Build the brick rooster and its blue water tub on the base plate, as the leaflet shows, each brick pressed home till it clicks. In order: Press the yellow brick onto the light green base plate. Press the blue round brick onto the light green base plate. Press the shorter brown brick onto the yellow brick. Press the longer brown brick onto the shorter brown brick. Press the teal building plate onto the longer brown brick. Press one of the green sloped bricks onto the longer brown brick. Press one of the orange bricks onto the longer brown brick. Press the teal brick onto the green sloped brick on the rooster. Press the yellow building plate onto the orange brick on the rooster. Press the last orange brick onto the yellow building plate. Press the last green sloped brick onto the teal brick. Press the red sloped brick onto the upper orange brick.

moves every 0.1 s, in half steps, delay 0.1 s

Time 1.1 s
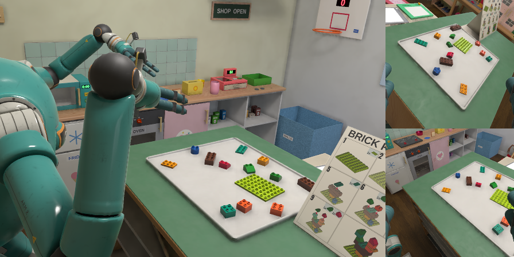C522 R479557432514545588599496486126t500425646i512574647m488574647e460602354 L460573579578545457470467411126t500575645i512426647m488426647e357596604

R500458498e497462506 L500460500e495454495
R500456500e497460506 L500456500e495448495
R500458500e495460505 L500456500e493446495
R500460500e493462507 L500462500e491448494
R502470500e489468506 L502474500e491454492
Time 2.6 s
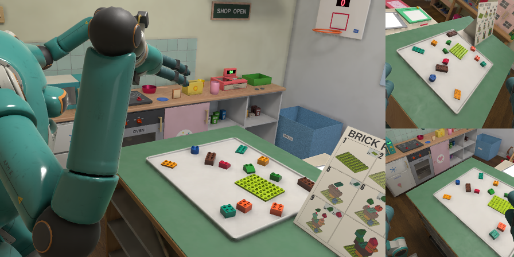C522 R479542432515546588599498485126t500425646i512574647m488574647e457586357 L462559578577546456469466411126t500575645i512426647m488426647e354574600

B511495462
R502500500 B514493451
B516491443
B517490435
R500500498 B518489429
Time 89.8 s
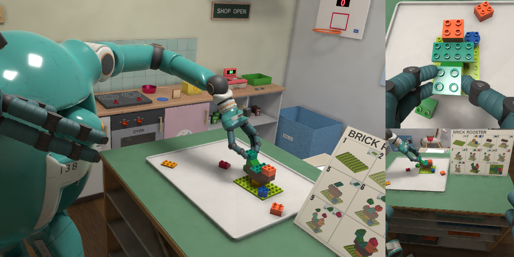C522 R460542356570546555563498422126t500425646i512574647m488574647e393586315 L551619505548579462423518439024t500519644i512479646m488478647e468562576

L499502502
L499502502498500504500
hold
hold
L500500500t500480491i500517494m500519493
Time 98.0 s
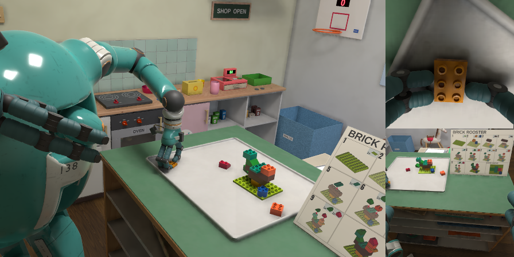C522 R460542356570546555563498422126t500425646i512574647m488574647e393586315 L489645523500600500547500588029t500523629i512477630m488477630e447568583

Lt500500499i500501499m500501499
Lt500498499i500503499m500503499
Lt500496498
Li500503499m500503499
Lt500495499i500504499m500504499
Lt500496499
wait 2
L500496500
L500492500
L500486500
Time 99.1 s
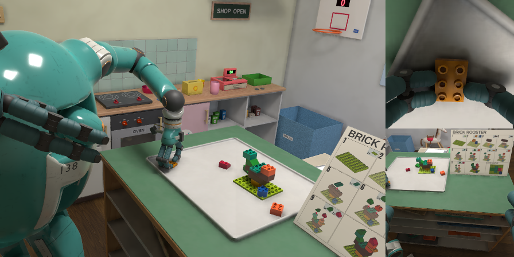C522 R460542356570546555563498422126t500425646i512574647m488574647e393586315 L489645523500600500547500588026t500522629i512479630m488479630e447568583

L501482498500502500500t500495498i500504499m500504499
L506480497500508500500
L514478494500516500500
L523476490500526500500
L529476488500538500500
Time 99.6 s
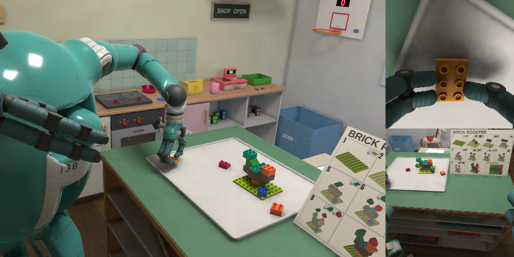C522 R460542356570546555563498422126t500425646i512574647m488574647e393586315 L491639522500600500554500584025t500523629i512480630m488480630e449565583

L535478484500548500500
L539478482500556500500
L541476481500562500500
L543476482500562500500
L541478481500562500500
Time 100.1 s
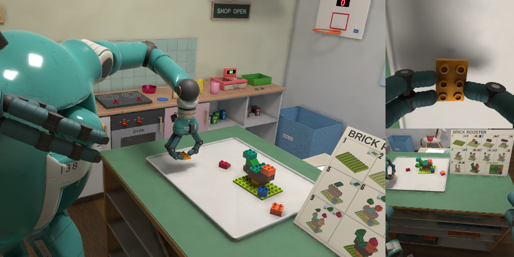C522 R460542356570546555563498422126t500425646i512574647m488574647e393586315 L501633518500600500588500548025t500523629i512480630m488480630e460561580

L541478481500562500500
L544480480500562500500
L544480480500562500500
L542480479500562500500
L542480479500562500500
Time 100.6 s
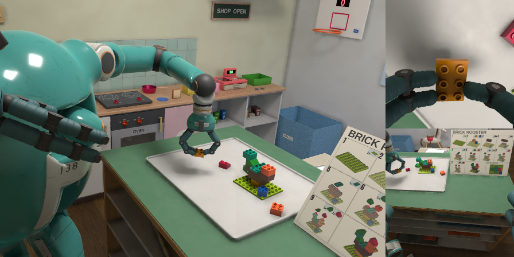C522 R460542356570546555563498422126t500425646i512574647m488574647e393586315 L513627512499600500600501492025t500523629i512480630m488480630e470563575

L544480480498564499500
L544480480500564500500
L544482480500562500500
L544482480500562500500
L544480480500562500500
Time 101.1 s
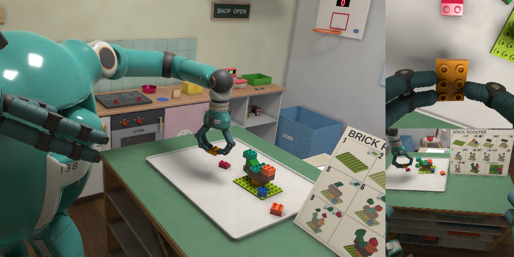C522 R460542356570546555563498422126t500425646i512574647m488574647e393586315 L524622507499600500578501438025t500523629i512480630m488480630e480567567

L544480480500562500500
L544480480501562498500
L544482480501564498500
L545484478500562500500
L544486480500562500500
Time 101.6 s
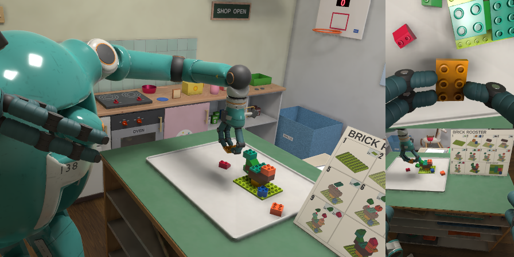C522 R460542356570546555563498422126t500425646i512574647m488574647e393586315 L536617501499600501531502405025t500523629i512480630m488480630e489568559

L545490478500562500500
L546494476501564498500
L548498477501562498500
L547500479500562500500
L547504479500564500500
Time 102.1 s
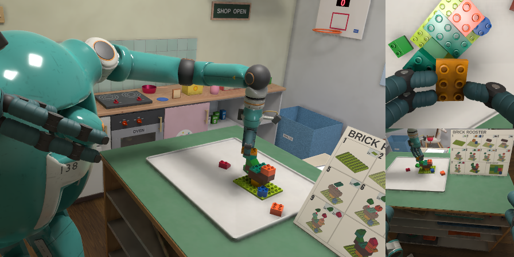C522 R460542356570546555563498422126t500425646i512574647m488574647e393586315 L549615495499600502473502404025t500523629i512480630m488480630e498568549

L545508478501562498500
L541512481501556498500t500494497
L536512483501550498500
L532514485500540500500
L527516487500532500500
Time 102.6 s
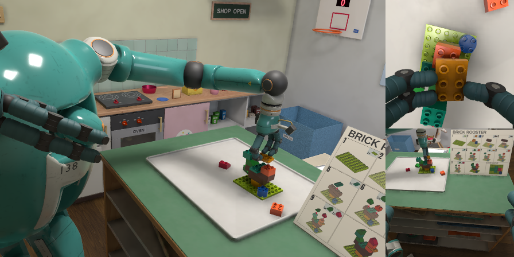C522 R460542356570546555563498422126t500425646i512574647m488574647e393586315 L560617490500600502429502430025t500522629i512480630m488480630e504568539

L521516490500520500500
L514512494500512500500
L508506497
L503502499
hold
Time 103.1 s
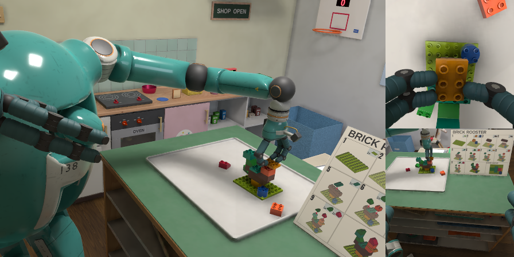C522 R460542356570546555563498422126t500425646i512574647m488574647e393586315 L564621488500600502420501440025t500522629i512480630m488480630e506569533

hold
L500506500492500507500
L502512501486498513500
L502510501490498511500
L500504500
L501502498
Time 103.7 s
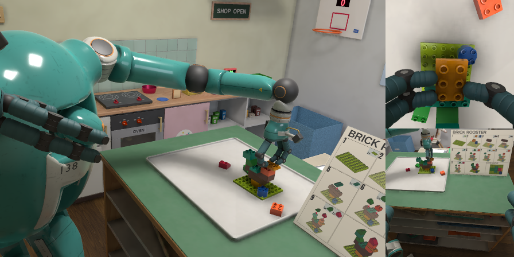C522 R460542356570546555563498422126t500425646i512574647m488574647e393586315 L564622488494600496421492440025t500522629i512480630m488480630e506570532

L500504500
L500504500
L499506502
L499506502
L499506502
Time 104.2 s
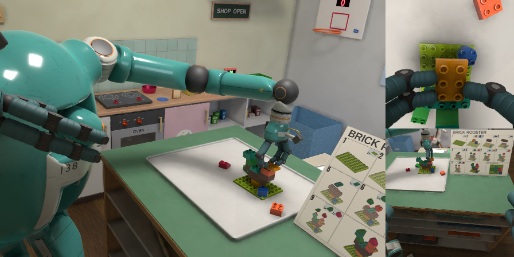C522 R460542356570546555563498422126t500425646i512574647m488574647e393586315 L564623488494600496421492440025t500522629i512480630m488480630e506570532

hold
hold
L496514503496500503500t500491496i500506499m500506499
L495520504495500506500t500489495i500507498m500507498
L494524508493500510500t500489494m500508497
L494524508493500510500
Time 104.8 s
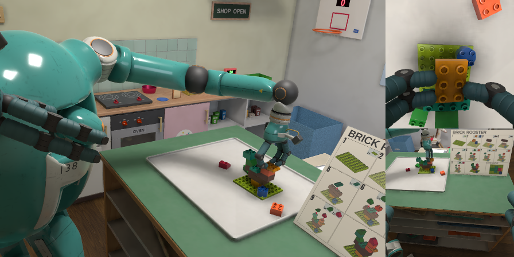C522 R460542356570546555563498422126t500425646i512574647m488574647e393586315 L564624488492599493421490440025t500522629i512480630m488480630e506570533

L495522506498500504500m500507499
L493522505505500496500t500489495i500508498m500508498
L495516504507500495500
L496510503506500497500
L499506502506500497500
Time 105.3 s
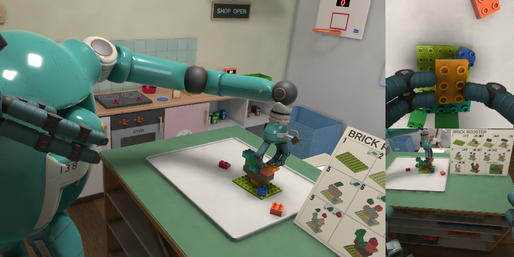C522 R460543355570546555563498422126t500425646i512574647m488574647e393586315 L564624488492599492421489440025t500522628i512480629m488480629e506571533

L499502502506500497500
L499502502
hold
hold
L498510504495500506500
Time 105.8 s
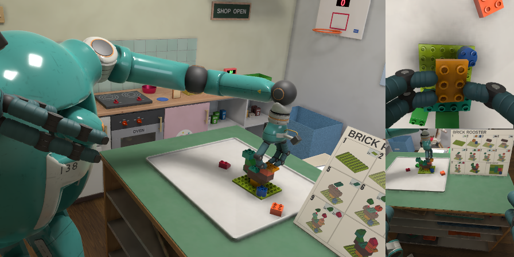C522 R460542356570546555563498422126t500425646i512574647m488574647e393586315 L564624489494600495420492440025t500522629i512480630m488480629e506570534

L496518507486500513500
L494524508485500515500
L494528508489500512500
L492528507498500504500
L492526507507500495500t500490496i500505500m500505501
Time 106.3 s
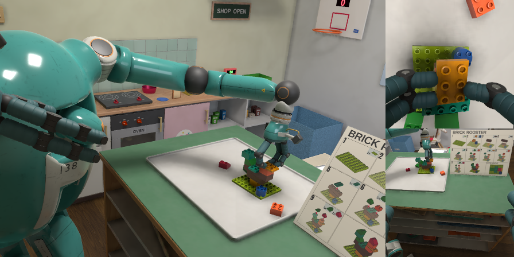C522 R460542355570546555563498422126t500425646i512574647m488574647e393586315 L563625489486598485421480442024t500523629i512481628m488482627e506571533

L493520505510500494500t500492498i500503501m500503502
L495512504508500497500
L498508504506500497500
L499502502506500497500
hold
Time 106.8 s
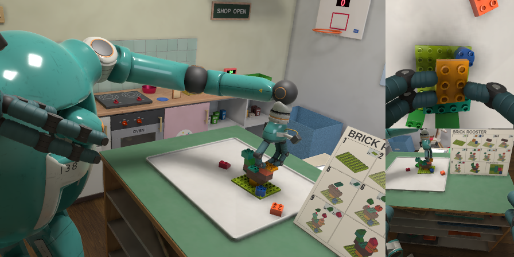C522 R460543356570546555563498422126t500425646i512574647m488574647e393586315 L563624489491599490421487441025t500523629i512481629m488481629e505571534

L502504501t500492496i500505498m500506498
Li500506498
Lt500491496
Lt500493497i500505498m500505498
L500504500t500498499i500502500m500502500
L500502500t500501500i500499500m500499500
Lt500502500i500498500m500498500
L500498500t500504500i500496500m500496500
L497488501501500498500t500505500i500495500m500495500
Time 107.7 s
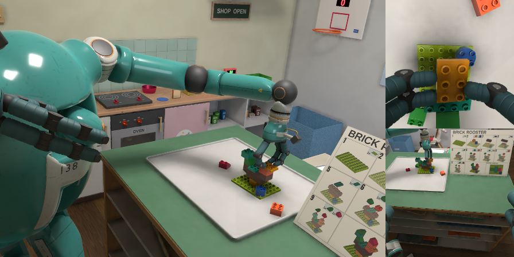C522 R460542356570546555563498422126t500425646i512574647m488574647e393586315 L563624489491599492421488440028t500524630i512479630m488479630e505570534

L498480499502500496500t500505500i500494501m500494501e498498504
L496482498506500492500t500503500
L496492495511500488500
L498498499510500489500
L500500500508500493500
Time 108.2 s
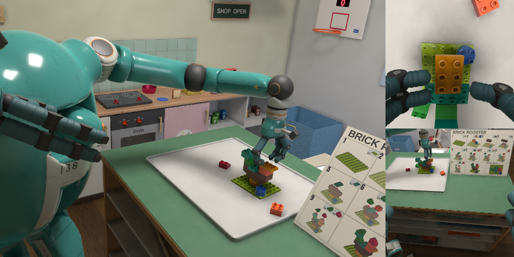C522 R460542356570546555563498422126t500425646i512574647m488574647e393586315 L563620489498600498420497440039t500529630i512473631m488473631e505569536

hold
L500500500
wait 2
L499498502t500489500i500509500m500508500
L499498502499498502500t500486500i500512500m500512500
Li500512500m500512500
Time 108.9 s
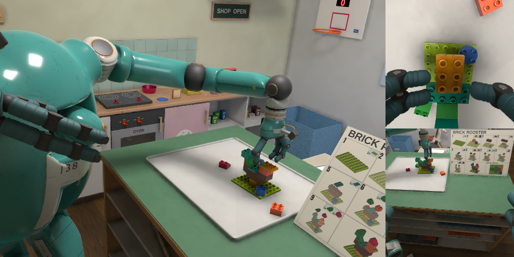C522 R460542356570546555563498422126t500425646i512574647m488574647e393586315 L563620489500600500420500440036t500527630i512474631m488474631e505569536

L500504500500500500500t500492500i500505500
Lt500495500i500505500m500505500
L500504500t500506499i500502499m500501499
L500504500t500503498i500505498m500504498
L499506502t500500499i500501500m500501500
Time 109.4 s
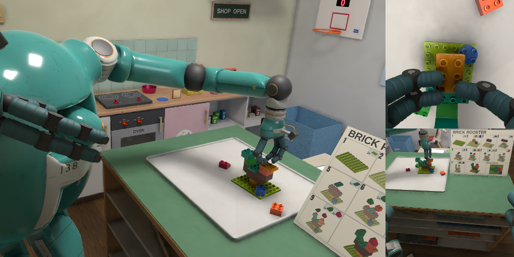C522 R460542356570546555563498422126t500425646i512574647m488574647e393586315 L563620489500600500420500440011t500515630i512486631m488486631e505569536

L498514504i500501500m500501500
L495520504t500497501i500501501m500501501
L495520504501500498500t500499500i500501500m500501500
L494522503t500498499i500502500m500502500
L495522504500500504500t500497499i500503499m500503499
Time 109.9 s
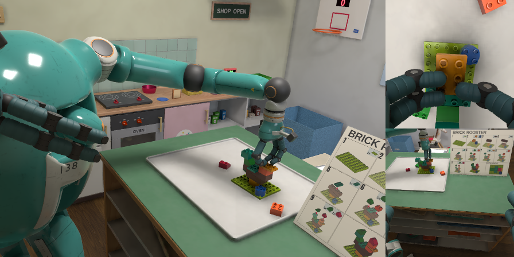C522 R460542356570546555563498422126t500425646i512574647m488574647e393586315 L562622490501600500420501440009t500514628i512489629m488488630e504570537

L496520503498500508500i500503500
L497512501498500504500t500498500m500502501
L498506499500500500500
L498502499t500499500i500501501m500501501
L498500499502500501500t500498500m500501501
